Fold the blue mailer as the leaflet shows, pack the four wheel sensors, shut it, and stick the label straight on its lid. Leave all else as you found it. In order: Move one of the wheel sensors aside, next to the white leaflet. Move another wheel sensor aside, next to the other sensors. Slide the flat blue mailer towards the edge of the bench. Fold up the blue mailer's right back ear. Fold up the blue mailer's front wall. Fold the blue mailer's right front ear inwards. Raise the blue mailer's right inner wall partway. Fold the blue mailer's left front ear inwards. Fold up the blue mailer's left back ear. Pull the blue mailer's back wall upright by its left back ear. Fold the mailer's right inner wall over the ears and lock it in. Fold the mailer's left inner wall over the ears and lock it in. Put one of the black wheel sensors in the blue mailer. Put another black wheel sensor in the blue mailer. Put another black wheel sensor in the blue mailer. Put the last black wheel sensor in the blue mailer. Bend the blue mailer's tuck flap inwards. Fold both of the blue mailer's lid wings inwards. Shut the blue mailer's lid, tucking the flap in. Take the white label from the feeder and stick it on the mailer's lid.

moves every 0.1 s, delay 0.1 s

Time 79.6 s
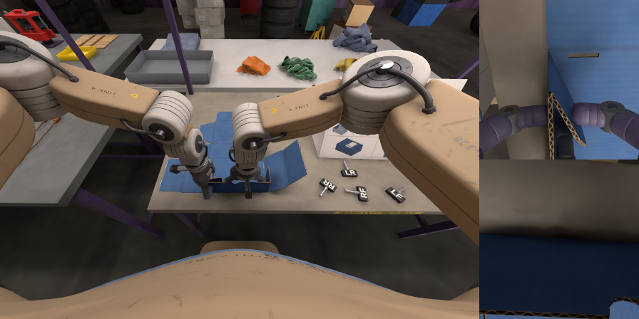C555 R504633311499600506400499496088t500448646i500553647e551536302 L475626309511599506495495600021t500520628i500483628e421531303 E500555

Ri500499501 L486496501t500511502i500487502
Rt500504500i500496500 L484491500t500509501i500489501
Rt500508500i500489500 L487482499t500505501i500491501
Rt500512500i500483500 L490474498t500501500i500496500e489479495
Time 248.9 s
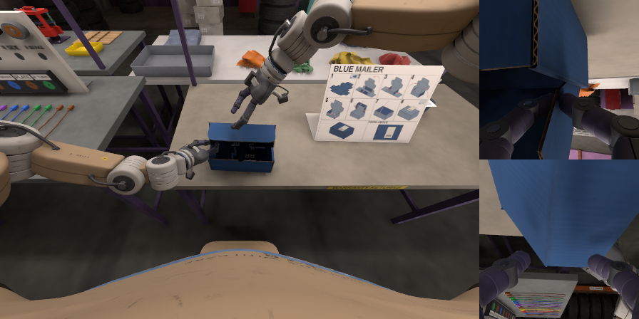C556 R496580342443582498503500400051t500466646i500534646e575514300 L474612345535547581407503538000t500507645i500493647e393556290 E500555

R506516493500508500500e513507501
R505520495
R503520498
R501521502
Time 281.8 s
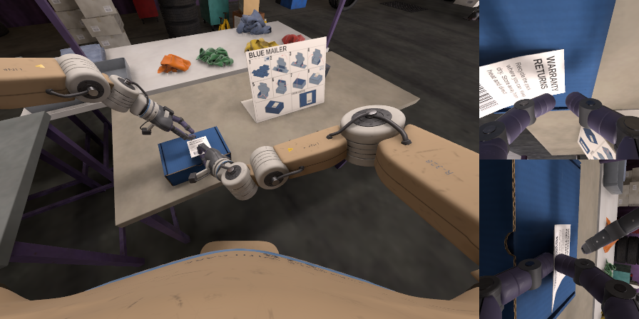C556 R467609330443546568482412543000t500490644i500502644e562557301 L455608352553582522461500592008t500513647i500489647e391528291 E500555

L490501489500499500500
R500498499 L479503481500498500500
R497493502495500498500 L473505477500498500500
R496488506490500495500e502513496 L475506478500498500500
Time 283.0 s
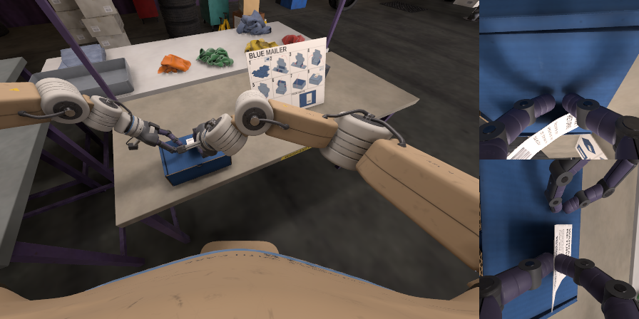C555 R464602336450570552471430566000t500490644i500502644e555558299 L444615343553581525458500591005t500511645i500489647e380532283 E500555

Lt500501501
hold
hold
hold
Lt500501502
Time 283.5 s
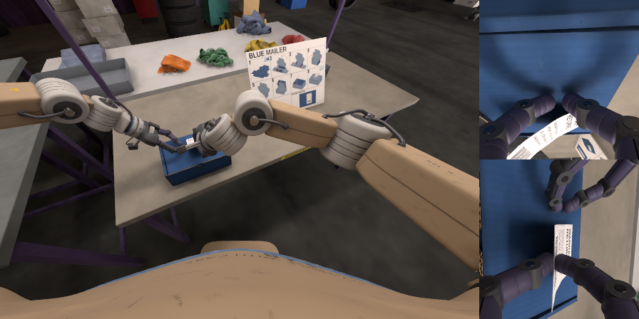C555 R464602336450570552471430566000t500490644i500502644e554558299 L444615343553581525458499591005t500511646i500489647e380532283 E500555

hold
Lt500502502
hold
R502498498
R502497498 Lt500503501
hold
R501497499
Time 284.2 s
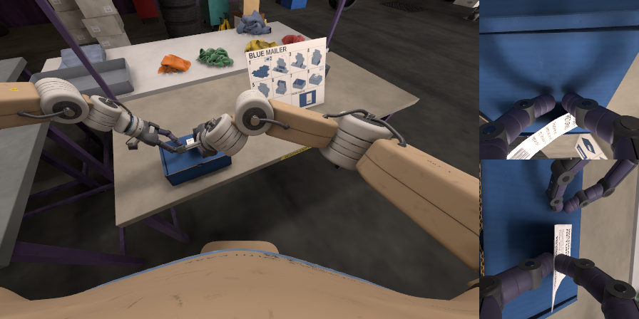C555 R464602336450569552471430566000t500490644i500502644e555558299 L444614343553581525458499591005t500511646i500489647e380532283 E500555

R501497498 Lt500503501
R501496498
hold
R502497498
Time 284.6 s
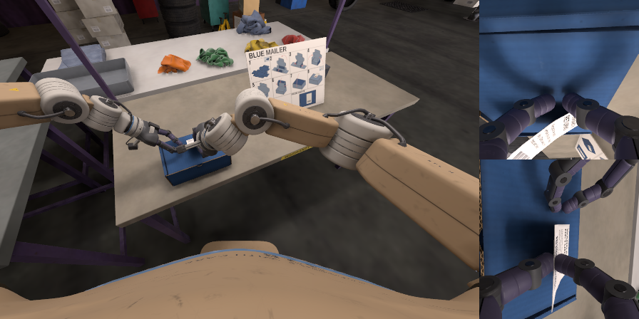C555 R464601336450569552471430566000t500490644i500502644e554558299 L444615343553581525458499591005t500511646i500489647e380532283 E500555

R502497498 Lt500503501
hold
R501497499
Lt500503502
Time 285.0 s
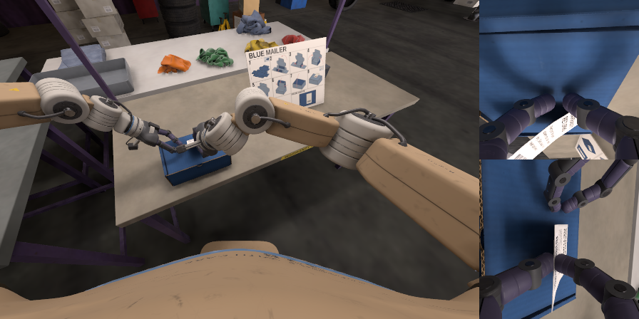C555 R464601336450570552471430566000t500490644i500502644e554558299 L444615343553581525458499591006t500511645i500489647e380532283 E500555

hold
hold
R501495501505500502500 L500493498t500496501i500505500
R500493503511500505500 L500484498t500496500
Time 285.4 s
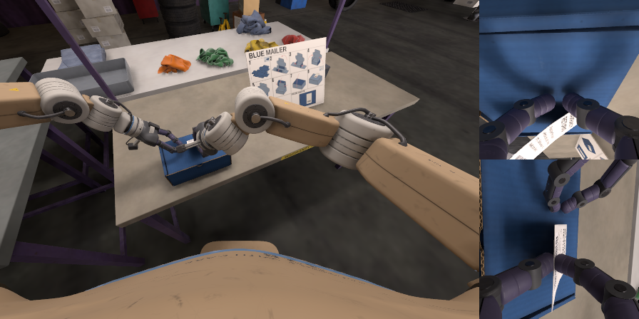C555 R464600336450569553471430565000t500490644i500502644e554558299 L444614343553581525458500591006t500512646i500489647e380532283 E500555

R500494503513499506500 L502477503t500493499i500506500
R500496502513499506500 L503479508t500496499i500503499
R500499502513499507500 L505480513t500494497i500508496
R500503502512499506500 L505483514i500508496
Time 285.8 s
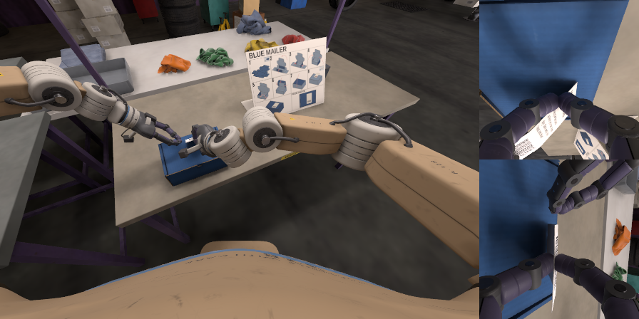C555 R463598338445554563477417551000t500490644i500502644e560560300 L444607345552582524458500591000t500507646i500493647e380528283 E500555

R502508499508500504500 L503488509t500496499i500506498
R503511494 Lt500496499
R504514491
R504515490e500501500 Lt500497498i500505497
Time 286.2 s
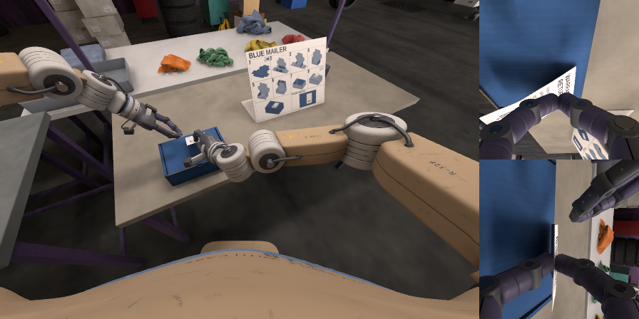C556 R464602337442546568481412543000t500490644i500502644e563559300 L445603349552582524458500591000t500506646i500493647e383526285 E500555

R505515491
R504513492
R503507494 Li500505498
R501502497
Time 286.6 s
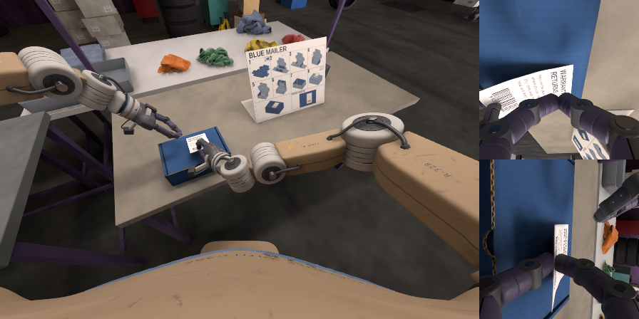C556 R465609334442545568481412543000t500490644i500502644e563560300 L445603349552582524458500591000t500506646i500493646e382526285 E500555

hold
Li500504498
L503500499
L513506503
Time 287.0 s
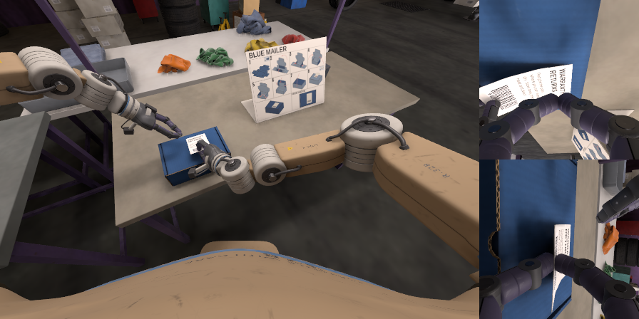C556 R465609334442545568481412543000t500490644i500502644e563560300 L445603349552582524458500591000t500506646i500493646e383526285 E500555

R500498499 L524513506
L527518507t500498499e523508518
L524517506e519510515
L514515503e513510510
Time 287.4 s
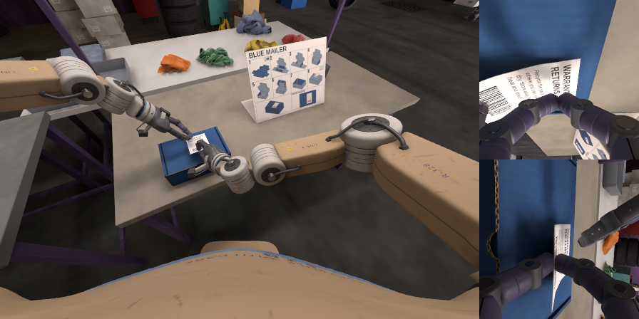C556 R465609334442545568481412543000t500490644i500502644e563560300 L453609352552582523458501591000t500506646i500493646e388529289 E500555

L505513500
L501510499
L500511498
R501499499 L500508498t500497499i500506498
